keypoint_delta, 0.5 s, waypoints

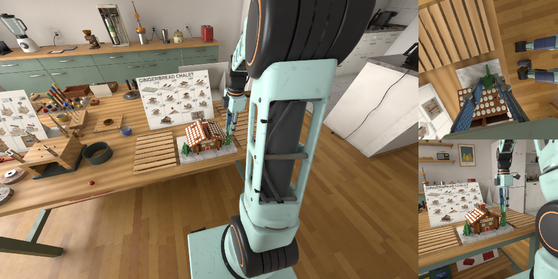R 102 447 512, 0 100 0, 27 0 -96, 33. Base. Camera 1387, 0 72 70, 100 0 0

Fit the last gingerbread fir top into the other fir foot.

R499523499504501492499501510
